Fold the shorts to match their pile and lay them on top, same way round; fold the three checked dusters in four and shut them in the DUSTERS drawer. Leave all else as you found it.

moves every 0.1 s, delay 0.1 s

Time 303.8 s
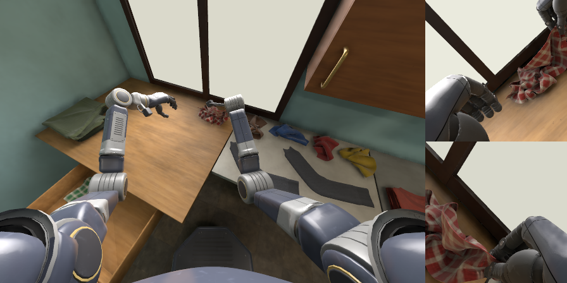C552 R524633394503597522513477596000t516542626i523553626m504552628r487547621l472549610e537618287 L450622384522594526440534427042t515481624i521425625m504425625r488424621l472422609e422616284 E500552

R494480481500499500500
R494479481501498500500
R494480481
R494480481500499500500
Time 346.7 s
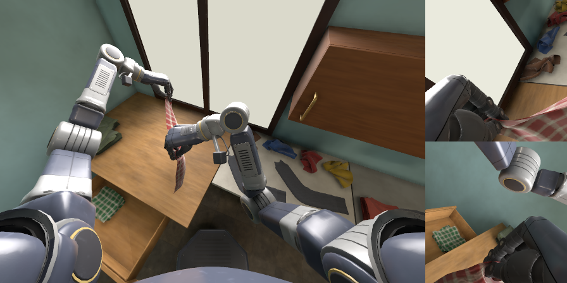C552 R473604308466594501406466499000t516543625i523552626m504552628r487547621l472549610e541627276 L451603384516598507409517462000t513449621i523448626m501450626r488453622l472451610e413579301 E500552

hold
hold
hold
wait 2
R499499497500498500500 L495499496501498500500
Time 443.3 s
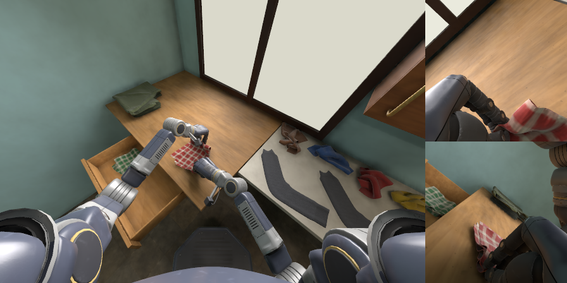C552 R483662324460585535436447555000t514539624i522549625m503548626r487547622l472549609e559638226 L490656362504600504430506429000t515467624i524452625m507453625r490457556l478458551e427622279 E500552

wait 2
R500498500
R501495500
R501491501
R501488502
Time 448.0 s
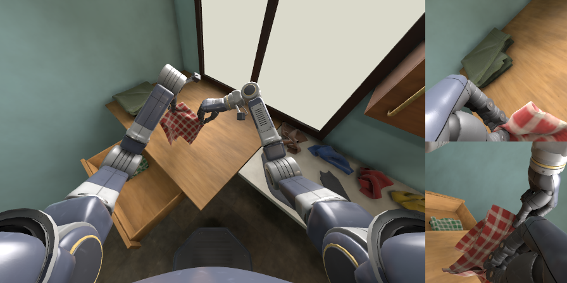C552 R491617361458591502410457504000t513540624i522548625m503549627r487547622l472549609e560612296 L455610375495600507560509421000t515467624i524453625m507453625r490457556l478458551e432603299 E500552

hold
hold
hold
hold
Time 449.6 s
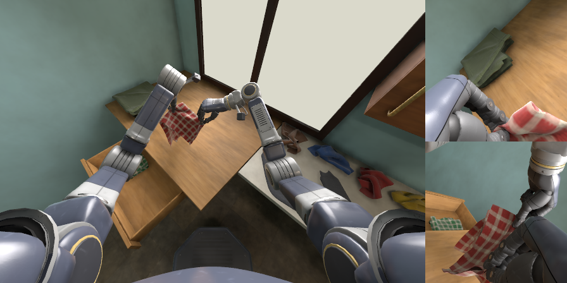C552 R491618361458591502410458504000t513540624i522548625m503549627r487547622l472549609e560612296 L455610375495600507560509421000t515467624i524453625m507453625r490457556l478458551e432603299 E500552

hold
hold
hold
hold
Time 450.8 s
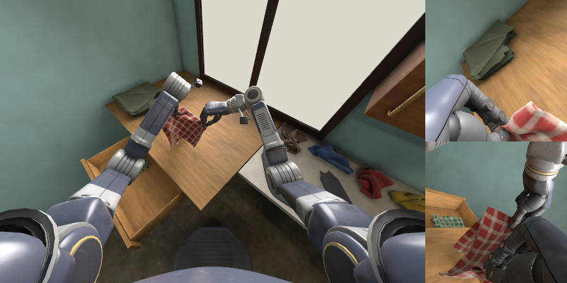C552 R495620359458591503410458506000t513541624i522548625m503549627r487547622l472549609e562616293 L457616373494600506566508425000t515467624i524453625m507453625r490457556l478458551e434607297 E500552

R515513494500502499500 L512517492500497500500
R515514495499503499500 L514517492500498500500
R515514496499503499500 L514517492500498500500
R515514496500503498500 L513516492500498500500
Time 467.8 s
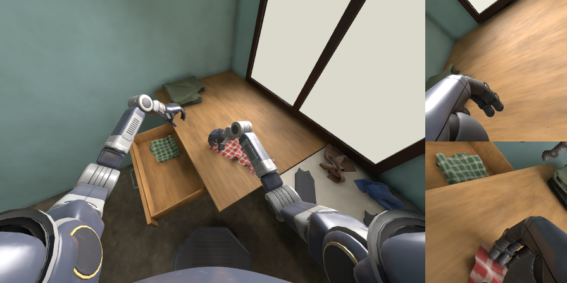C552 R506663361498600502420498560029t515520624i521565625m504565625r488564622l473568609e562628278 L457639384508599511440514422041t515481624i524425625m506424625r490460566l478461560e416609287 E500552

R501504499501499501500i500495500m500495500r500494500l500495500
Rt500506500i500495500m500495500r500494500l500495500
R500504498500500501500t500507500i500495500m500495500r500494500l500494500
Rt500507500i500495500m500495500r500494500l500494500
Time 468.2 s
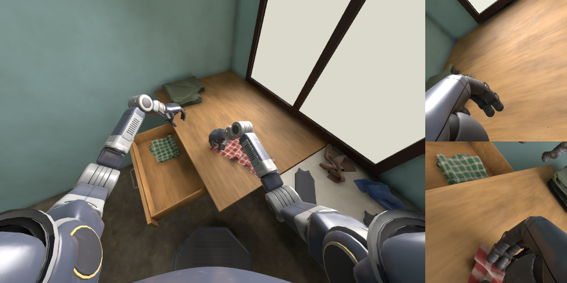C552 R506663361498600502419497559021t515523625i521559625m504559625r487557622l473562609e562628278 L457639384508599511440514422041t515481624i524425625m506424625r490460566l478461560e416609287 E500552

Rt500508500i500495500m500495500r500494500l500494500
R501505499t500508500i500495500m500495500r500494500l500494500
Rt501509500i500494500m500494500r500494499l500494500
Rt501503499i500494499m500495500l500494500
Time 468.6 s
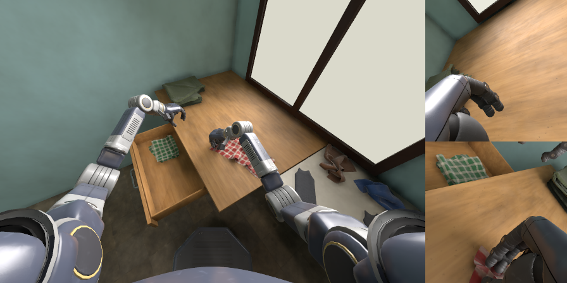C552 R506663361497600502419497559009t515529625i521553626m504553626r487550622l473555610e562628278 L457639384508599511440514422041t515481624i524425625m506424625r490460566l478461560e416609287 E500552

Ri500494499m500494500l500495500
Rt502518495i500493497m501496498
Rt503532489i499487494m501494496
Rt505542481i498483491m501492494
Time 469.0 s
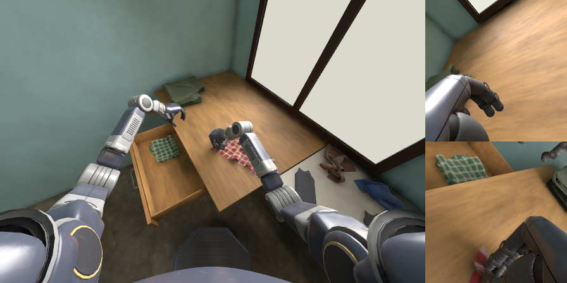C552 R506663361497600502419496559000t515532624i521547624m504548625r487547621l473549610e562628278 L457639384508599511440514422041t515481624i524425625m506424625r490460566l478461560e416609287 E500552

Ri497482491m501491495
Rt504540480m501491495
hold
Ri497480490
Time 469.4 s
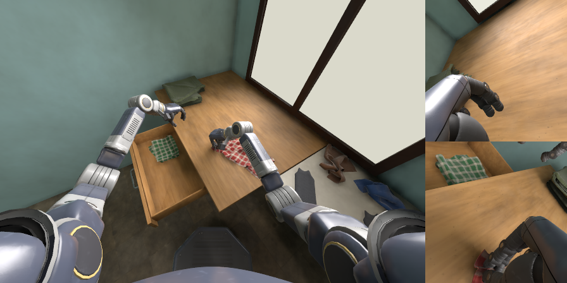C552 R506663361497600502419496559000t516536625i522548625m506548625r487547621l473549610e562628278 L457639384508599511440514422041t515481624i524425625m506424625r490460566l478461560e416609287 E500552

Rt504539480i497479489m500490495
hold
Ri497478489
hold
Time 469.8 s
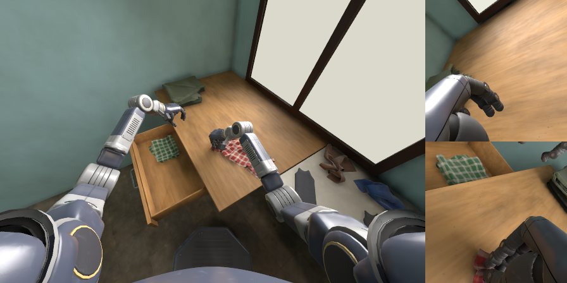C552 R506663361497600502419496559000t516537624i521549625m503545624r487547621l473549610e562628278 L457639384508599511440514422041t515481624i524425625m506424625r490460566l478461560e416609287 E500552

hold
R501500499t504539480m502492496
R502495499500501500500
R503488501
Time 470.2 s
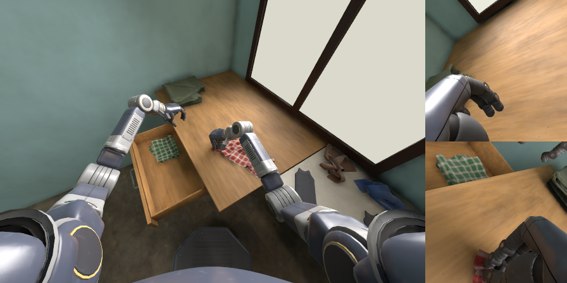C552 R506663360497600502419496559000t516537625i522549625m504545624r487547621l473549610e562628277 L457639384508599511440514422041t515481624i524425625m506424625r490460566l478461560e416609287 E500552

R504482501501501501500m501491495
R505479502
R505480502
R503484502
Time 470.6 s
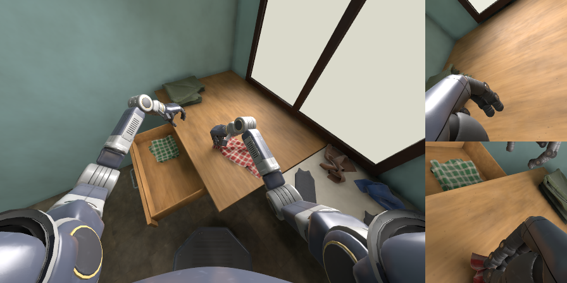C552 R508655362496600503420495560000t516537625i522549625m503545624r487547621l473549610e562627278 L457639384508599511440514422041t515481624i524425625m506424625r490460566l478461560e416609287 E500552

R502490501500501501500
R501494500
hold
hold
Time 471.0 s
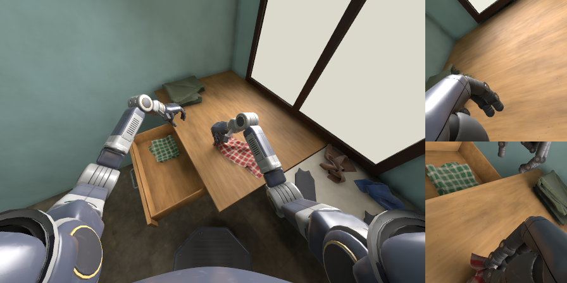C552 R509651362495600503421494561000t516537625i522549625m503545624r487547621l473549610e563626280 L457639384508599511440514422041t515481624i524425625m506424625r490460566l478461560e416609287 E500552

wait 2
R504495501 L501499498500498500500
R508489503501501500500 L502498497500496500500
R511482505501502501500 L504497496499495501500
R514478507501502501500 L504497495499494501500
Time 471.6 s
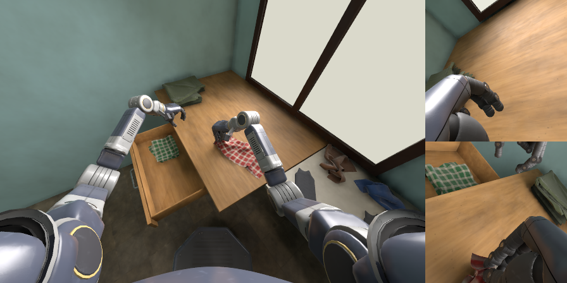C552 R510649363496600504421494561000t516537625i522550625m503545624r487547621l473549610e563626281 L457639384508599511442514420041t515481624i524425625m506424625r490460566l478461560e416610286 E500552

R515477508501502501500 L505496494499493500500
R515477508501502502500 L504496494499492500500
R515477508501502502500 L504497495499492501500
R516477508501503501500 L505497495499492501500
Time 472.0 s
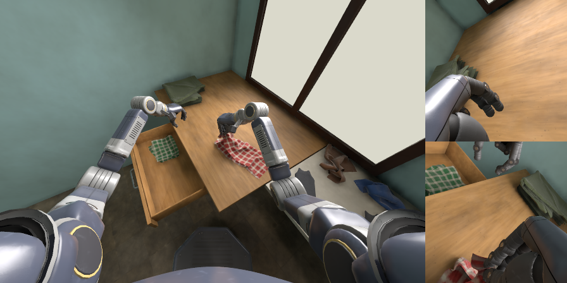C552 R516640367494600505423492564000t516537625i522550625m503545624r487547621l473549610e565623284 L459637382506599510451512414041t515481624i524425625m506424625r490460566l478461560e416611285 E500552

R518481508502503501500 L511497494500492500500
R521487508502504502500 L516498493500490500500
R524492509502505503500 L521499492499489501500
R526495510503505503500 L525499492499488501500
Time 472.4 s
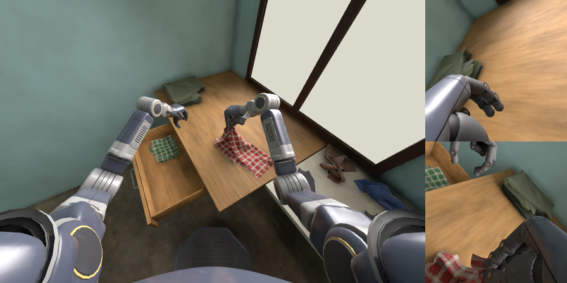C552 R524631371491599508427488567000t516537625i522550625m503545624r487547621l473549610e568621287 L463637380504599510463511408041t515481624i524425625m506424625r490460566l478461560e418613284 E500552

R526497510503505502500e511498499 L526499492499488500500
R526497510503505502500 L526499493499488500500
R526496510503505503500 L526499493500487500500e515498510
R526497509503505503500 L526500492500487500500
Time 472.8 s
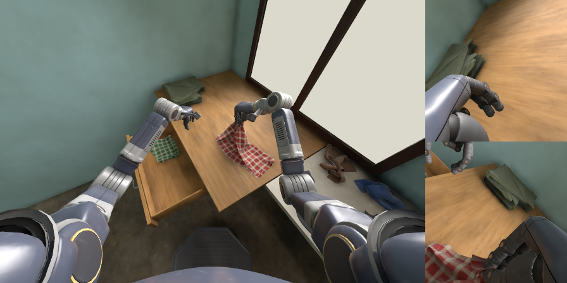C552 R535630376488598513433483572000t516538625i522550626m503545624r487547621l473549610e572620286 L474636377502600509481509402041t515481624i524425625m506424625r490460566l478461560e424614287 E500552

R524502507503504502500 L526501492499488500500
R520507506503503501500 L527503492499488500500
R519510505502503502500 L527504492499487500500
R518510505502502502500 L527505492499487500500
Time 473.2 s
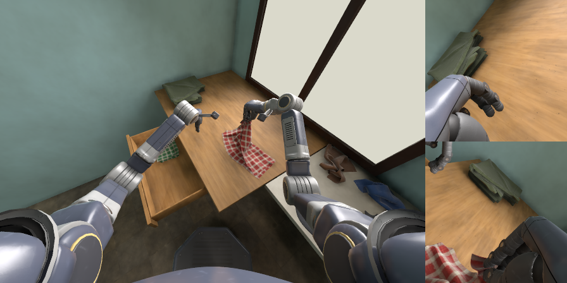C552 R546631381486597518438477575000t516538625i522550626m503545624r487547621l473549610e574621285 L486637374500600508500508400041t515481624i524425625m506424625r490460566l478461560e432614291 E500552

R519509505503502502500 L527504492499488500500
R519509505503503502500 L527504492499488500500
R518509505503503501500 L527504492499488500500
R518509505502502501500 L525504492499488500500e526490510
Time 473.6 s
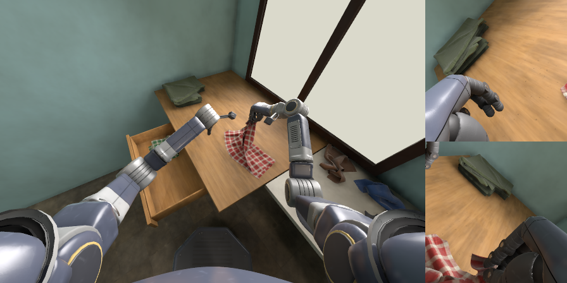C552 R554635384483596522442472577000t516538625i522550626m503545624r487547621l473549610e575622283 L498640371499600506520506402041t515481624i524425625m506424625r490460566l478461560e443613295 E500552

R515507504502502501500 L520503493499490500500
R510504502502502501500 L514502495500493500500
R504502500 L507501497
hold
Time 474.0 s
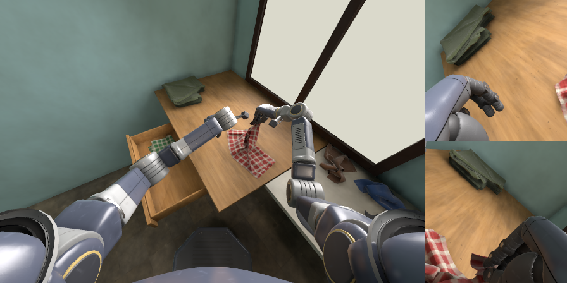C552 R561639386482595525445469577000t516538625i522550626m503545624r487547621l473549610e576622282 L507641368498600505534506406041t515481624i524425625m506424625r490460566l478461560e453610297 E500552

hold
hold
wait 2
R498498499
L498499499
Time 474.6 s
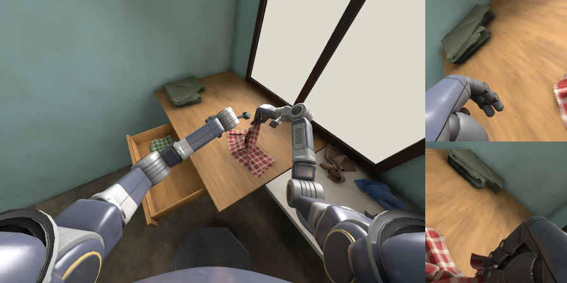C552 R561639386482595525445469577000t516538625i522550626m503545624r487547621l473549610e576622282 L508641368498600505535506406041t515481624i524425625m506424625r490460566l478461560e453610298 E500552

hold
hold
hold
L504501502499501500500
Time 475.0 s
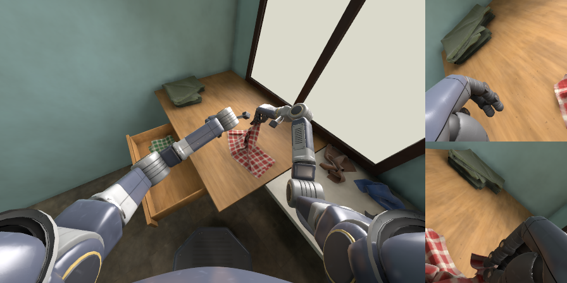C552 R561639386482595525445469577000t516538625i522550626m503545624r487547621l473549610e576622282 L508641368498600505535506406041t515481624i524425625m506424625r490460566l478461560e453610298 E500552

L509502505499503500500
L514503507500506500500
L517504509500508499500
L518505510499508499500
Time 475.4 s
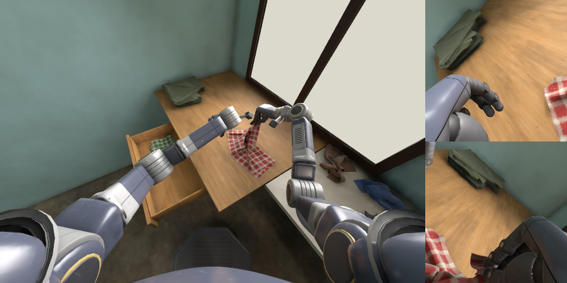C552 R561639386482595525445469577000t516538625i522550626m503545624r487547621l473549610e576622282 L513643371498600504528505404041t515481624i524425625m506424625r490460566l478461560e456608299 E500552

L518505511499508499500
L519505511499508500500
L519505510499507500500
L517507509500507499500
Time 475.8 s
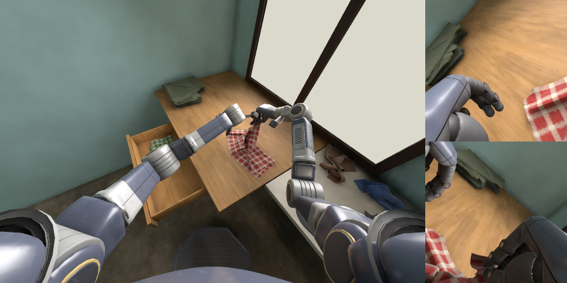C552 R561639386482595525445469577000t516538625i522550626m503545624r487547621l473549610e576622282 L521646376499600502517502401041t515481624i524425625m506424625r490460566l478461560e462604301 E500552

L515509508500506499500
L514512508500504500500
L514513507501503500500
L511512505501503499500
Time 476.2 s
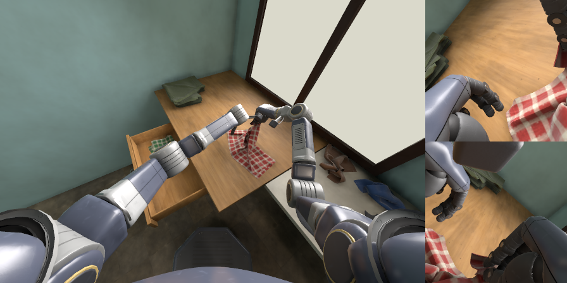C552 R561639386482595525445469577000t516538625i522550626m503545624r487547621l473549610e576622282 L529651380499600501509501400041t515481624i524425625m506424625r490460566l478461560e470600301 E500552

L507508503
L503504501
L500500499500500500500
hold
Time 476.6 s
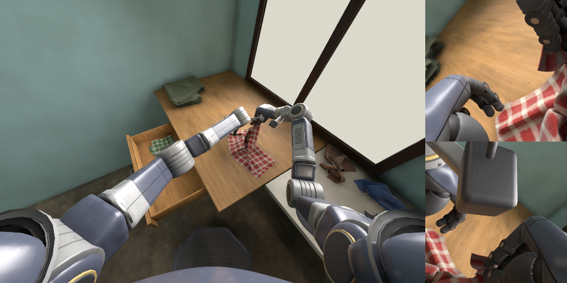C552 R561639386482595525445469577000t516538625i522550626m503545624r487547621l473549610e576622282 L532654382500600502507502400041t515481624i524425625m506424625r490460566l478461560e475598301 E500552

hold
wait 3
L498499498
hold
hold
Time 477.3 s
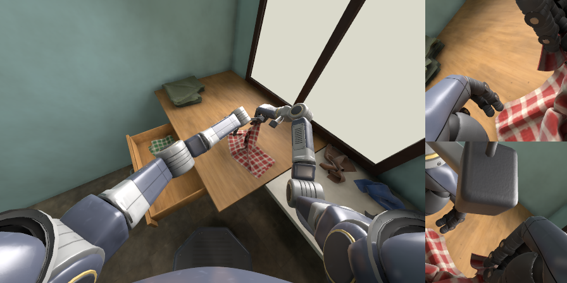C552 R561639386482595525445469577000t516538625i522550626m503545624r487547621l473549610e576622282 L531654382500600502506502400041t515481624i524425625m506424625r490460566l478461560e474598301 E500552

hold
L499503499
L499507499
L499511499
L499513499
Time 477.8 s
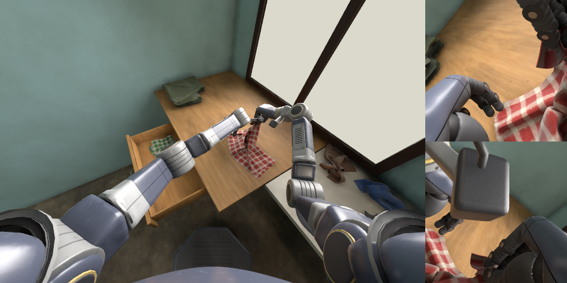C552 R561639386482595525445469577000t516538625i522550626m503545624r487547621l473549610e576622282 L531656382500600501507501400041t515481624i524425625m506424625r490460566l478461560e475598300 E500552

L498512498
L498509498
L499507499
L499506499
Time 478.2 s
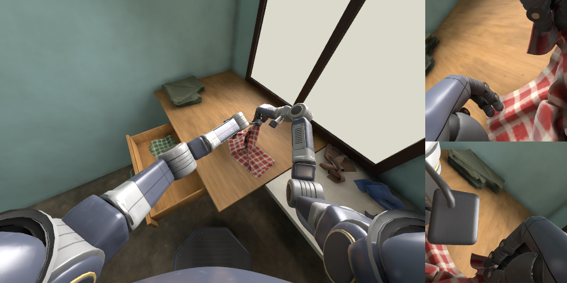C552 R561639386482595525445469577000t516538625i522550626m503545624r487547621l473549610e576622282 L531661382500600501506501400041t515481624i524425625m506424625r490460566l478461560e476599299 E500552

L499503499
L499502499
hold
hold
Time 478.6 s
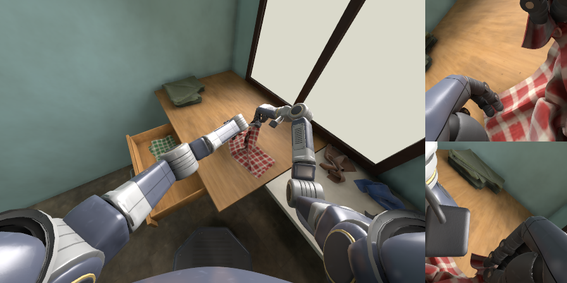C552 R561639386482595525445469577000t516538625i522550626m503545624r487547621l473549610e576622282 L532663382500600502506502400041t515481624i524425625m506424625r490460566l478461560e478599299 E500552

L498501498t501497500i500503500m500504500
Lt500496500i500504500
Lm500504500
Lt500496500i500504500m500504500
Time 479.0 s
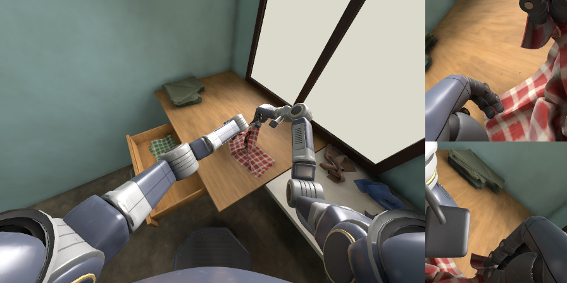C552 R561639386482595525445469577000t516538625i522550626m503545624r487547621l473549610e576622282 L532663382500600502506502400037t515480624i524428625m506428625r490460566l478461560e478599299 E500552

Li500504500m500504500
L498501499501500500500t501496500m500504500
Li500504500m500504500
L498501498t501496500m500504500
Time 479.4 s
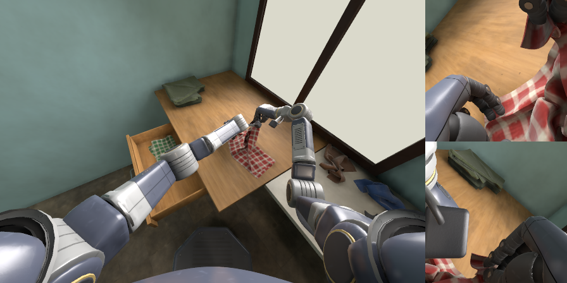C552 R561639386482595525445469577000t516538625i522550626m503545624r487547621l473549610e576622282 L532663382500600502506502400030t514477624i524432625m506432625r490460566l478461560e478599299 E500552

Lt500496500i500504500m500504500
Lt500496500i500504500m500504500
Lt500496500m500504500
Lt501495500i500504500m500504500
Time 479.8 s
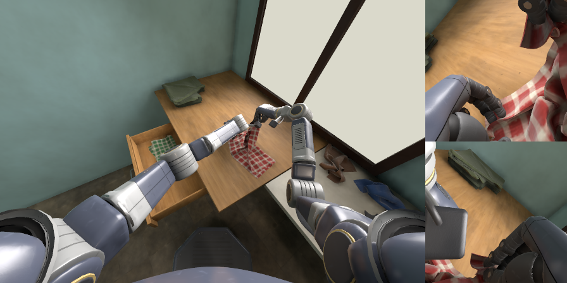C552 R561639386482595525445469577000t516538625i522550626m503545624r487547621l473549610e576622282 L532663382500600502506502400022t514475624i524437625m506437625r490460566l478461560e478599299 E500552

Li500504500m500504500
Lt501495500m500504500
L498501499t500495500i500504500m500505500
Lt500495500i500504500m500505500
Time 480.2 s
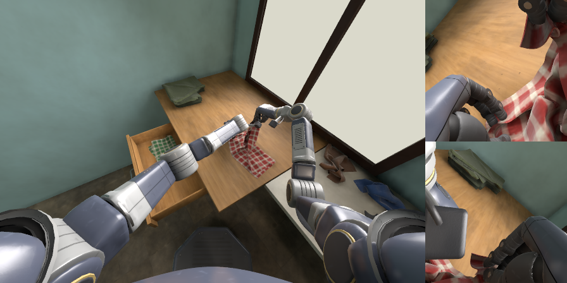C552 R561639386482595525445469577000t516538625i522550626m503545624r487547621l473549610e576622282 L532663382500600502506502400014t515471624i524441625m506442625r490460566l478461560e478599299 E500552

Lt500494500i500504500m500505500
Lt500494500i500504500m500505500
Lt501494500i500504500m500505500
Lt501493499i500505500m500506499
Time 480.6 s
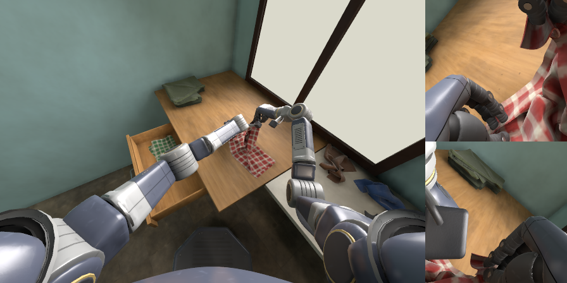C552 R561639386482595525445469577000t516538625i522550626m503545624r487547621l473549610e576622282 L532663382500600502506502400007t514467625i524445625m506446626r490460566l478461560e478599299 E500552

Lt501495499i500505500m500507499
Lt500496499i500506499m500502499
Lt501492498i499503499m500504498
Lt502477492i497509496m499510494r500500498l501499498
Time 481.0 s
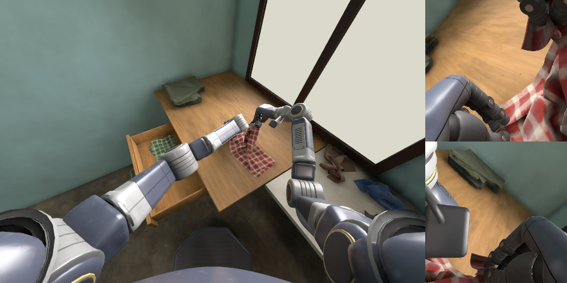C552 R561639386482595525445469577000t516538625i522550626m503545624r487547621l473549610e576622282 L532663382500600503506503400003t515467625i525449626m507448626r490460566l478461560e478599299 E500552

Lt504464484i495515493m498517490r500500497
Lt506459479i494518491m497519488l501499497
Lr500500497
Li496518491r500500497l500500498
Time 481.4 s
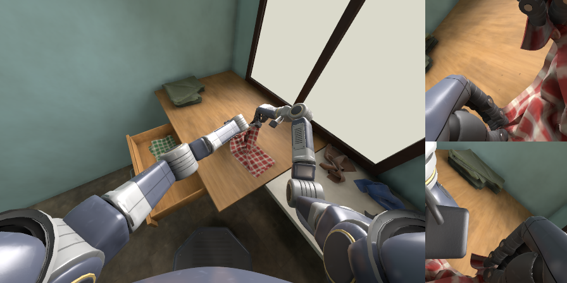C552 R561639386482595525445469577000t516538625i522550626m503545624r487547621l473549610e576622282 L532663382500600503506503400000t514464625i523450625m507449626r490460563l479460557e478599299 E500552

Ll500500498
Lr500500497l500500498
L497498498l500499498
L495494497501499500500r500499497l500499498
L494489497r500499497l500499498
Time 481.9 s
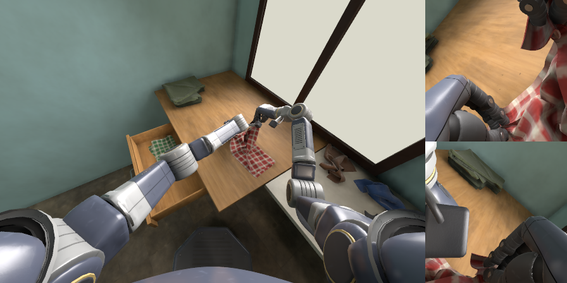C552 R561639386482595525445469577000t516538625i522550626m503545624r487547621l473549610e576622282 L531663382500600502506502400000t514463625i524450625m507449626r490460560l479460554e477599299 E500552

L494484496501499500500l500499498
L493482495501498500500r500499498l500499498
L494482495501498500500e490498505
L494483496501498500500r500499499e492497505
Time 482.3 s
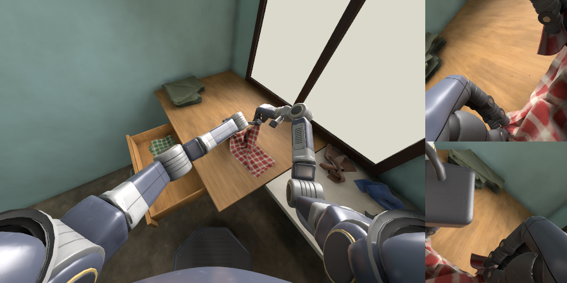C552 R561639386482595525445469577000t516538625i522550626m503545624r487547621l473549610e576622282 L529657381500600504509504400000t514463625i524450625m507449626r490459557l478459552e471602299 E500552

L494483497r499499499
L495486497500499500500
L496490498
L498494498
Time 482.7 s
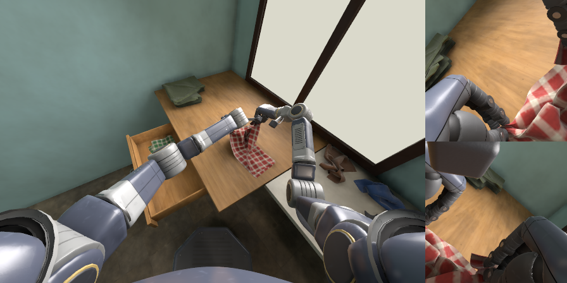C552 R561639386482595525445469577000t516538625i522550626m503545624r487547621l473549610e576622282 L527650379500600505511505401000t514463625i524450625m507449626r490457556l478458551e467601301 E500552

hold
hold
hold
hold
hold
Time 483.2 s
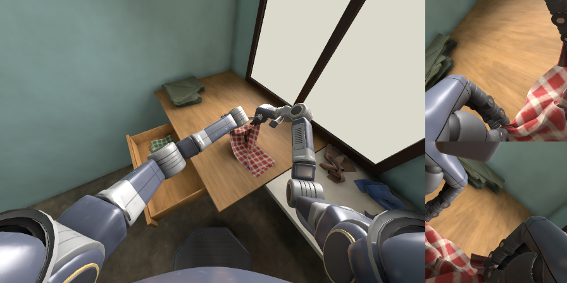C552 R561639386482595525445469577000t516538625i522550626m503545624r487547621l473549610e576622282 L527649379500600505511505401000t514463625i524450625m507449626r490457556l478458551e467601301 E500552

hold
R498495499500501500500 L495494499501500500500
R496491499499503500500 L490487498502500500500
R494486499498505499500 L484481497503501500500
R493483499498506499500 L480477496503501500500
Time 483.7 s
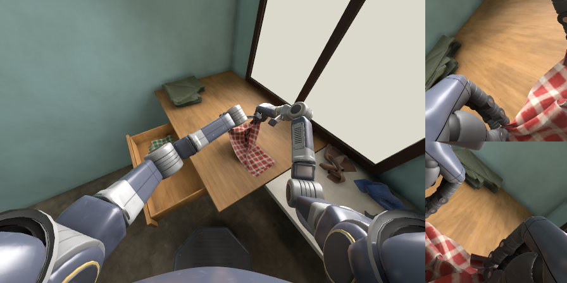C552 R560637386483595525447470580000t516538625i522550626m503545624r487547621l473549610e576622282 L524645379499600507511507401000t514463625i524450625m507449626r490457556l478458551e464602301 E500552

R493481499498506499500 L479475496503501500500
R493481499498507499500 L480474496503502501500
R494481500498507498500 L480474496503502501500
R494481500498507498500 L480474497504501500500
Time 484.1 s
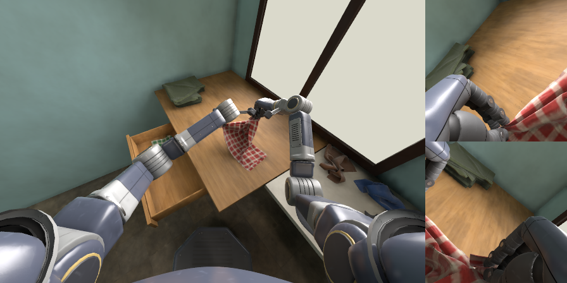C552 R557629386487596523455474585000t516538624i522550626m503545624r487547621l473549610e575621284 L516634378499599512508512401000t514463625i524450625m507449626r490457556l478458551e455604301 E500552

R494481499498507499500 L479474497504501500500e481498502
R494482499498507499500 L478474497503502501500
R495481500498507498500 L478474497503502501500
R495481500499506498500 L479475497503501501500
